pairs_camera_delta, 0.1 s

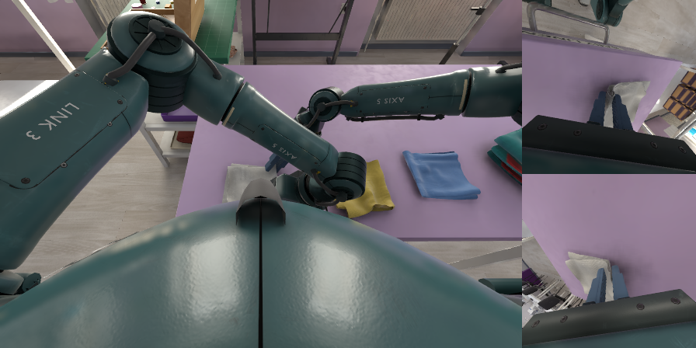R 31 -18 563, -49 59 64, 87 26 42, 12. L 27 73 505, -50 34 80, -86 -28 -42, 14. Base. Head 0 57. Camera 1308, 0 -54 -84

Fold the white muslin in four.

R: position x=-1 y=-2 z=-3 rotation rx=+0.0 ry=+0.8 rz=-0.5 grip=+17 | L: position x=-2 y=-3 z=-3 rotation rx=+0.0 ry=+0.8 rz=-0.5 grip=+16 | base forward=+0 left=+0 turn_left=+0.0
